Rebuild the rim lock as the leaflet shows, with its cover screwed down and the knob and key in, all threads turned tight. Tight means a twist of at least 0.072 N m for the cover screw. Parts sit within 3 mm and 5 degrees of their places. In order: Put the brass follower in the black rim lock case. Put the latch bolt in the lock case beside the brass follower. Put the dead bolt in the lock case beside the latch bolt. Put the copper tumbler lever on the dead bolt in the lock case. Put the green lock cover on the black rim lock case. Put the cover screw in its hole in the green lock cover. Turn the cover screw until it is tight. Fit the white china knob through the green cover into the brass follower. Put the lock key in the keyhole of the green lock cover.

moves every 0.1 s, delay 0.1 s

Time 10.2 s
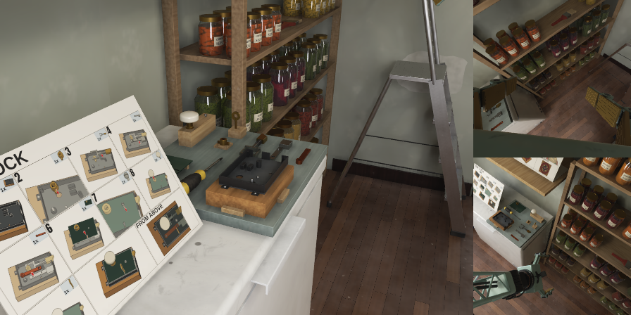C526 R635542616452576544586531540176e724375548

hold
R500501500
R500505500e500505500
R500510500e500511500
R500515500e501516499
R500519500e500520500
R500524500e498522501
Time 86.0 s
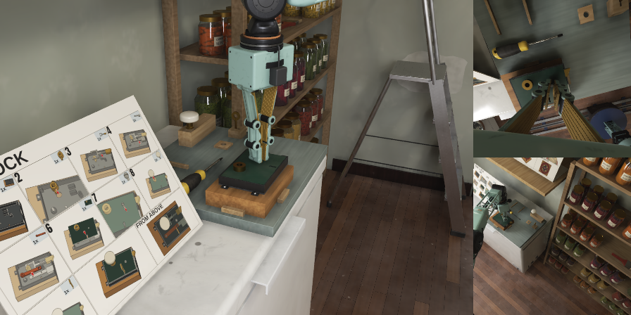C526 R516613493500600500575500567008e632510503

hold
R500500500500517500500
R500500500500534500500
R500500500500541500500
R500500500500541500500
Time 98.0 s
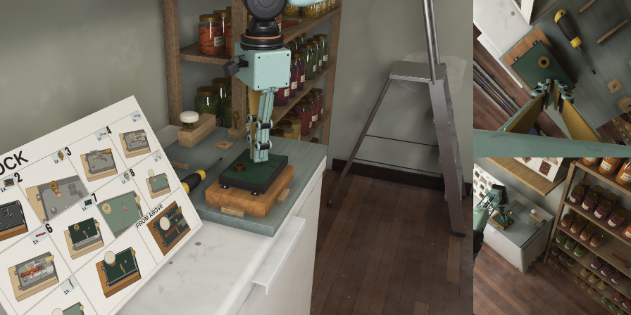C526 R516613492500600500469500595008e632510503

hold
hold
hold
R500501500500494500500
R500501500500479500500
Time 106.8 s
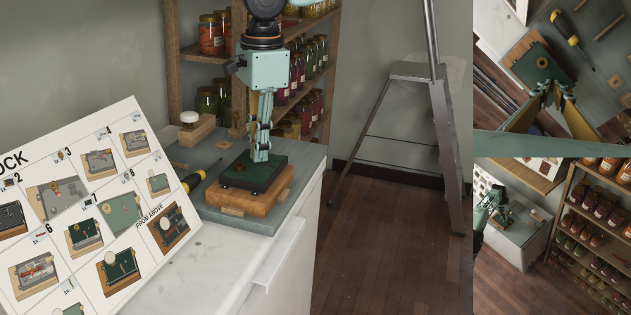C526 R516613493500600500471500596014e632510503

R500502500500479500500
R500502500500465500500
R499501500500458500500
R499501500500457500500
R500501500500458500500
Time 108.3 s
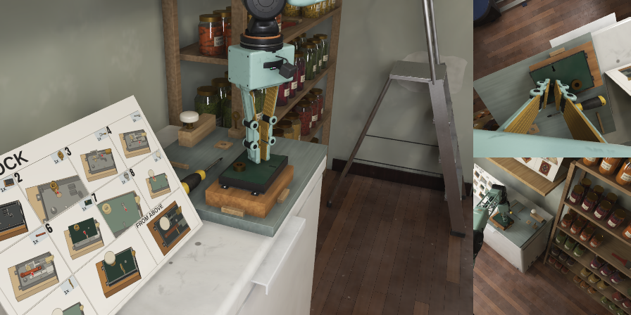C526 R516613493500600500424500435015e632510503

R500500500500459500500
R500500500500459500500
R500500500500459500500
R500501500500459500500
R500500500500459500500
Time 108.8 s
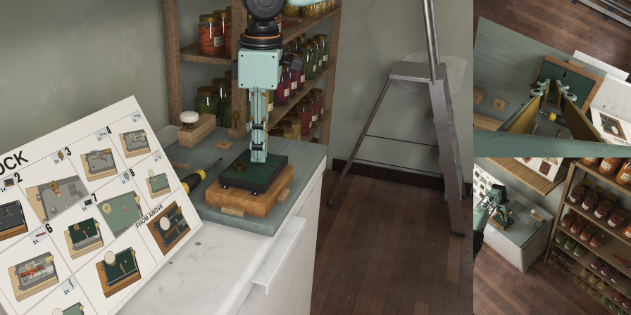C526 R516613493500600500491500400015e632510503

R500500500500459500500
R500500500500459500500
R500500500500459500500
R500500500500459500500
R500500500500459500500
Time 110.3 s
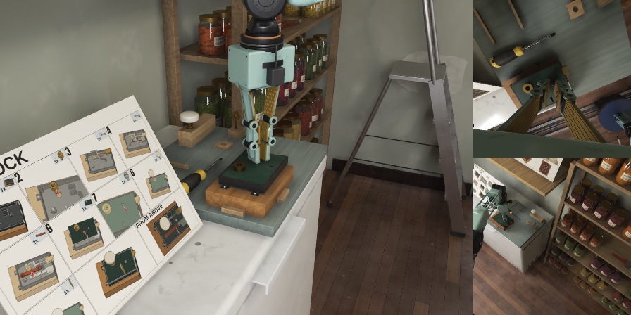C526 R516613492500600500580500561014e632510503

R500502500500459500500
R500502500500459500500
R499502500500466500500
R500502500500482500500
R500502500500495500492
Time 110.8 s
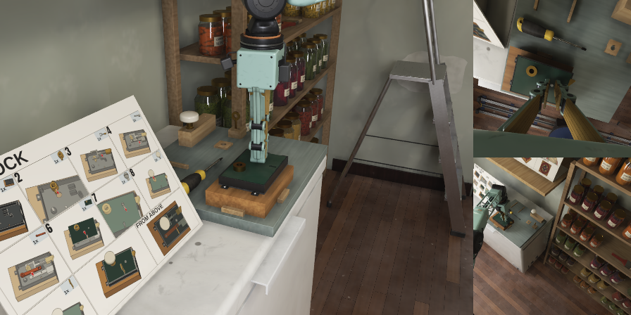C526 R516613493500600500519500598015e632510503

hold
hold
hold
hold
R500501500500501500497
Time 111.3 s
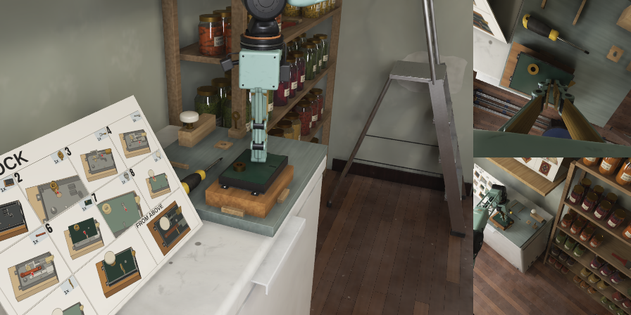C526 R516613492500600500514500599008e632510503

hold
hold
R500501500500517500500
R500501500500535500500
R500501500500542500500
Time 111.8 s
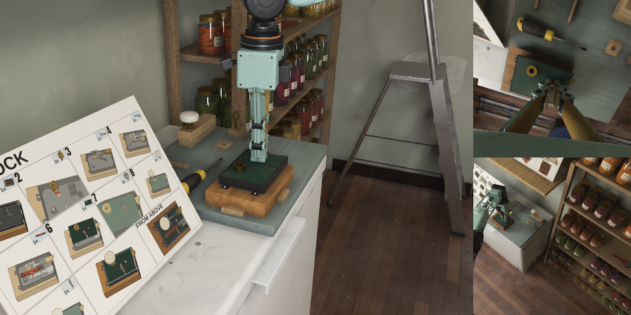C526 R516613493500600500530500595007e632510503

R500501500500542500500
R500501500500542500500
R500502500500542500500
R500502500500542500500
R500502500500542500500
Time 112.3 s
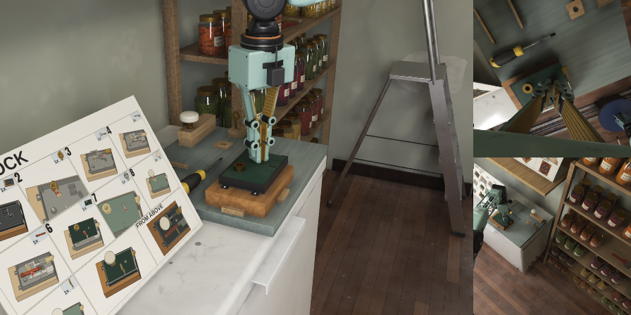C526 R516613493500600500588500548007e632510503

R500502500500542500500
R500502500500542500500
R500502500500542500500
R500502500500543500500
R500502500500543500500
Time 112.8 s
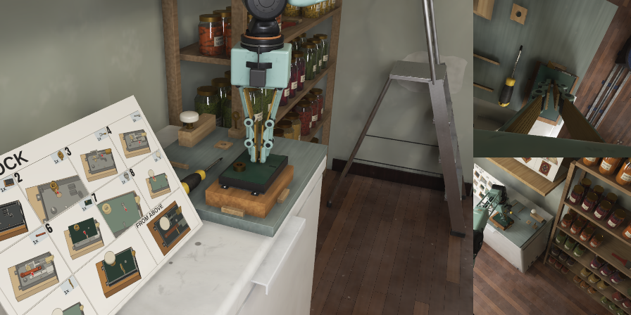C526 R516613493500600500596500474007e632510503

R500502500500542500500
R499502500500542500500
R499502500500542500500
R499502500500542500500
R499502500500542500500
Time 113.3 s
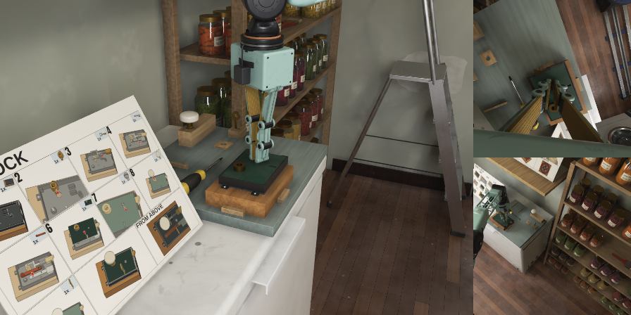C526 R516613493500600500551500414007e632510503

R499502500500542500500
R499503500500542500500
R499503500500542500500
R499503500500542500500
R499503500500542500500
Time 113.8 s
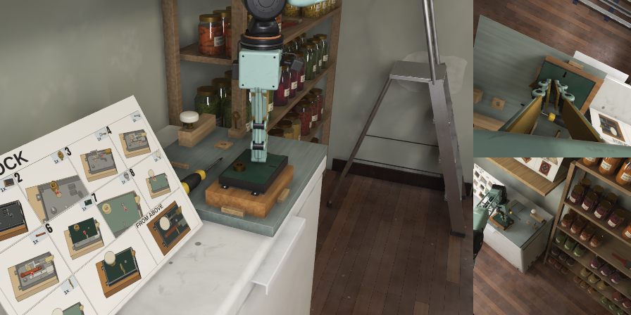C526 R516613492500600500477500403007e632510503

R499503500500542500500
R499503500500542500500
R499503500500543500500
R499503500500543500500
R499503501500542500500
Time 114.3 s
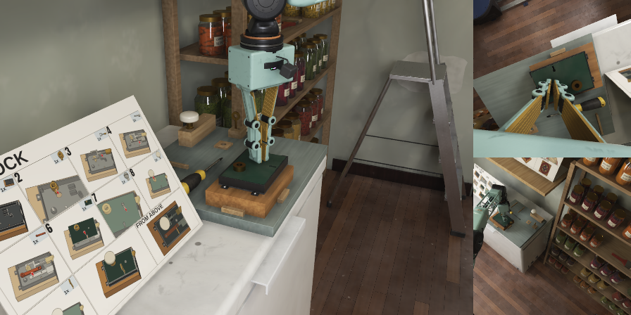C526 R516613492500600500416500446007e632510503

R500503501500542500500
R500503500500542500500
R500503500500542500500
R500504500500542500500
R500504500500532500500
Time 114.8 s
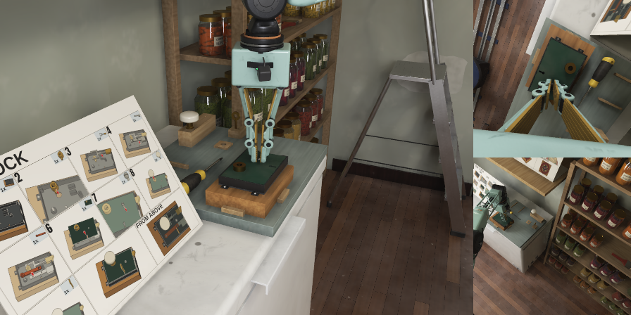C526 R516613493500600500402500519007e632510503

hold
R499504500500504499500
hold
R500504500500501500500
hold
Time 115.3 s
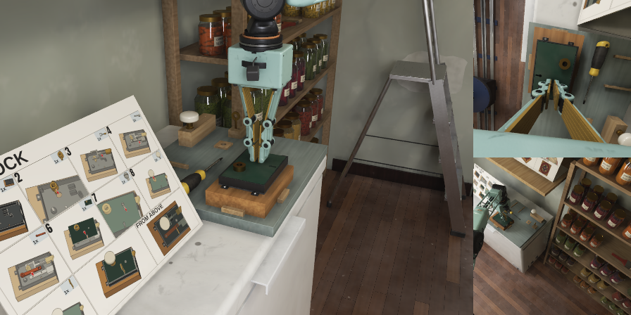C526 R516613493501600500408501539007e631511503

hold
R499501500500500500500
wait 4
R500500500500500500500
hold
hold
hold
R500500500500500500512
hold
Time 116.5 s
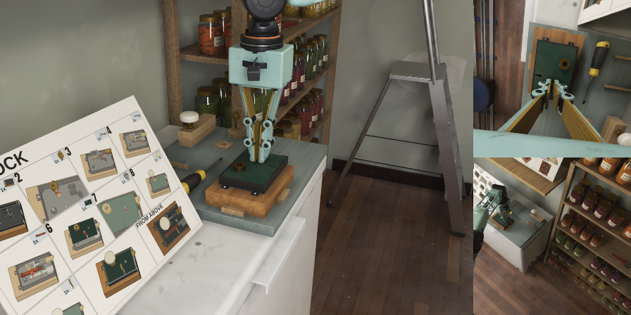C526 R516613493500600500408500538007e632510503

hold
hold
hold
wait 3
R499498500500501500500
R499493500500502500500
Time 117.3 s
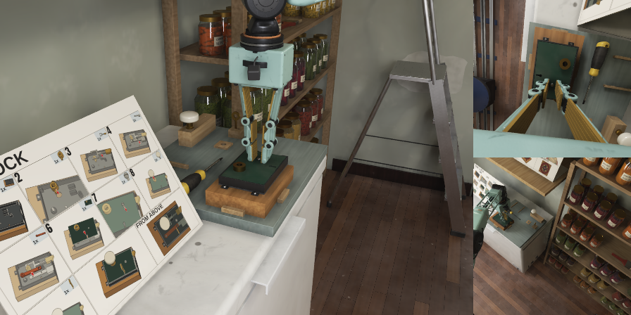C526 R516613493500600500408500538019e632510503

R498488503497503502500
R496486505492504505503
R494488510488506507500
R492491511486507508508
R491492514486509509500
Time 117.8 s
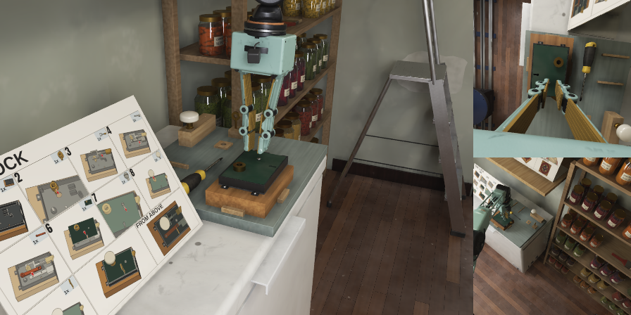C526 R514608495493599489411499545025e635503508

R490493515486511509506
R489493517487512509500
R488494518488512509505
R489494517489512510500
R488495518490514510505
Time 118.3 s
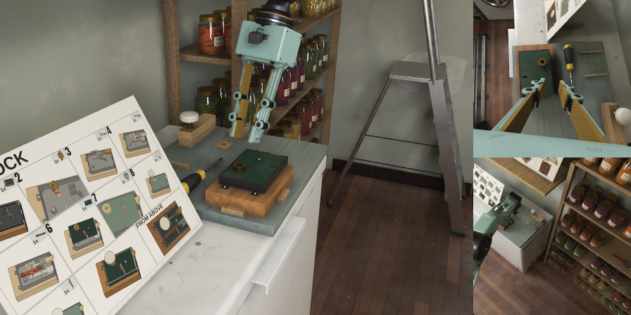C526 R508604503474592471422498563039e642492521

R488495519491515509500
R487495520492515509505
R487496520492515509500
R487497520493516509505
R487497521495516508500
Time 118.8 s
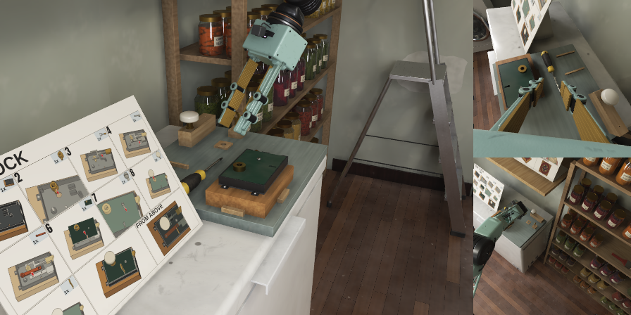C526 R501602513452581467442499581052e648484529

R487496520496516508505
R487497521497517507500
R487499521497518507505
R486498520498518507500
R486499520499518507506
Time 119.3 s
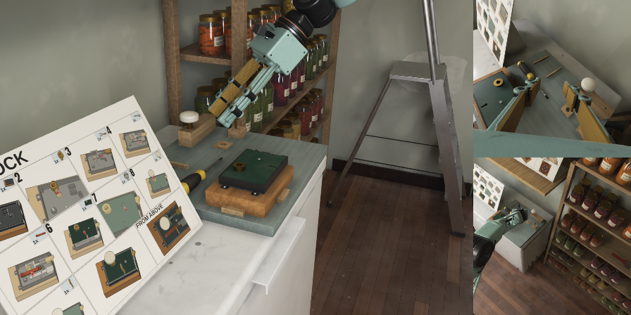C526 R494600524433571478469500595065e651480531

R487499520500519506500
R487499520501519506504
R487499519501519505500
R487502520501519504500
R486501519501519504500
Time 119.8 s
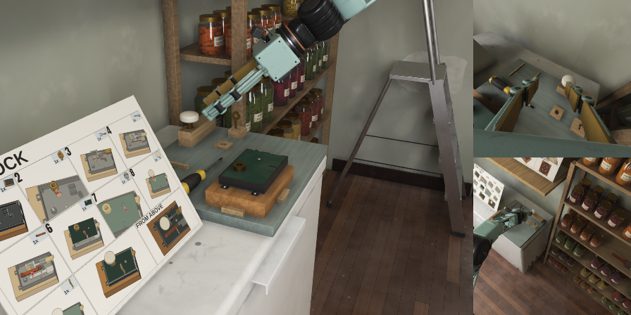C526 R487600535423564501501500600075e651480527

R486501517502519504500
R487503515502520503500
R488503513501519503500
R491505509501516502500
R493505506502511502500
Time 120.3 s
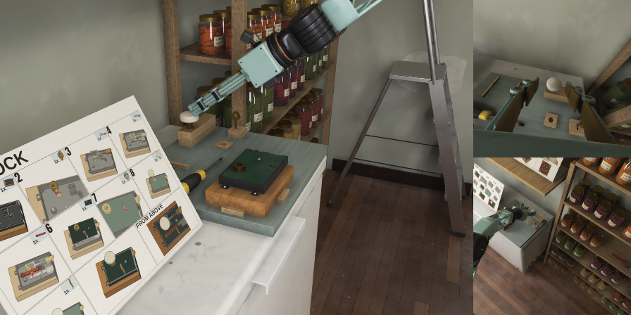C526 R481602544425560526533501594075e645487520

R496503502502506501500
hold
hold
hold
R498503500500500501497
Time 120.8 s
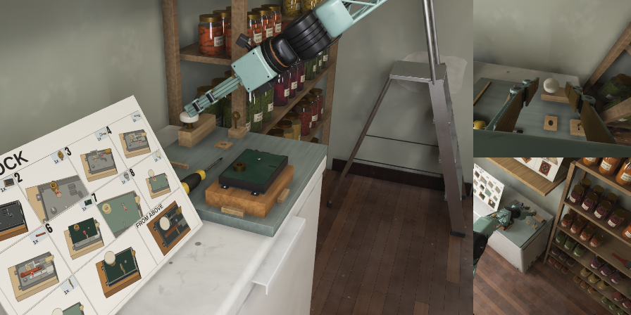C526 R480603545426559533540499592075e643491517

R495506502500500501493
R490512504500501500500
R487515505500501500496
R487515505
R489513505
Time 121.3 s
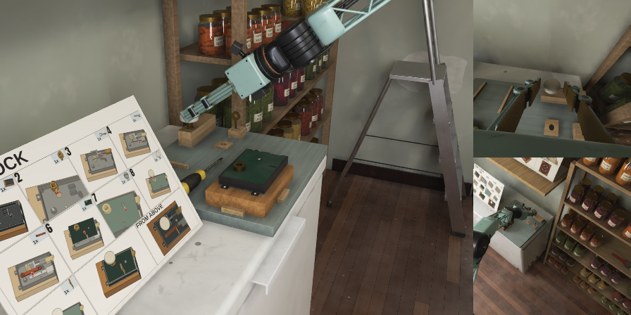C526 R476608547427559533541500591065e639496517

R492509503
R494507502
R497503501
hold
hold
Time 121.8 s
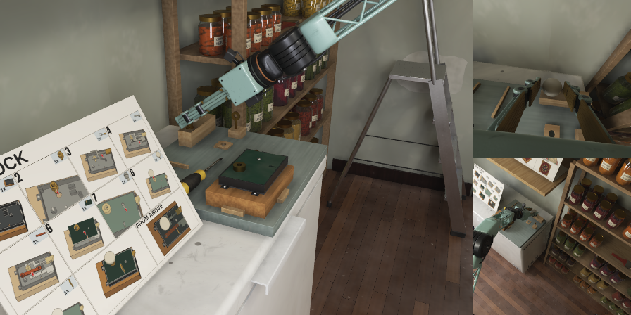C526 R473612548426559534541500591065e636501518

R500500500500500500460
R500500500500500500460
R500500500500500500460
hold
R500500500500500500460
R500500500500500500490
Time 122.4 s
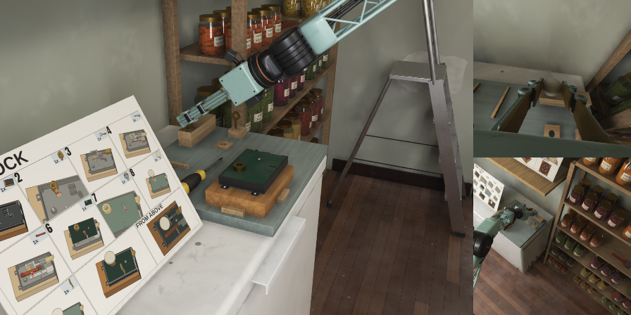C526 R473612548426559533541500591050e636501518

R500500500500500500490
R500500500500500500490
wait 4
R500494500
R500488500
R500478499
R500472499
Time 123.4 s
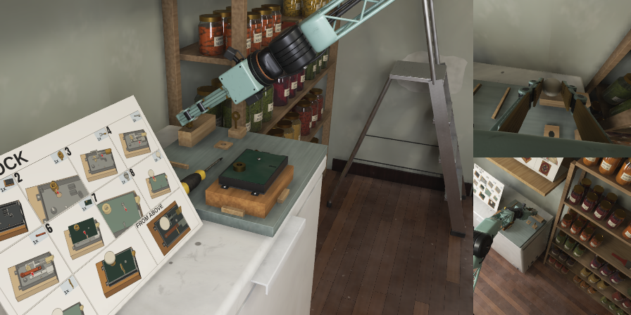C526 R473610548426559534541500591050e636500518

R501469500
R500470500
R501474497
R504479492
R509485481
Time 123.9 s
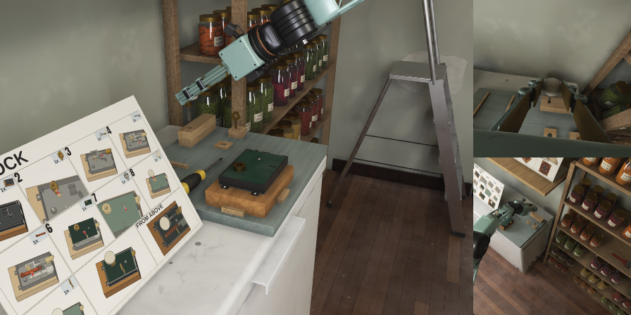C526 R473595548426559533541500591050e641493518

R514488470
R520490460
R523494454
R524496451
R524497451
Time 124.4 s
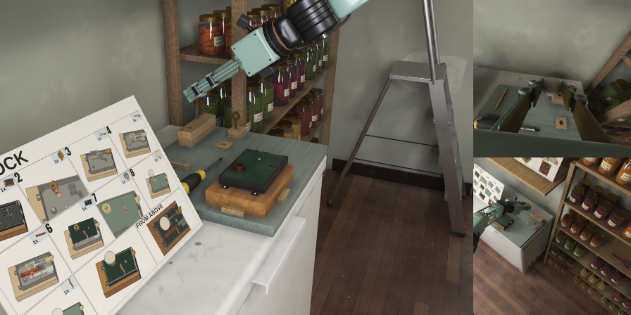C526 R481589531426558533541500591050e648484508

R524499451500501499500
R525500451
R524501451
R525502451
R524505451
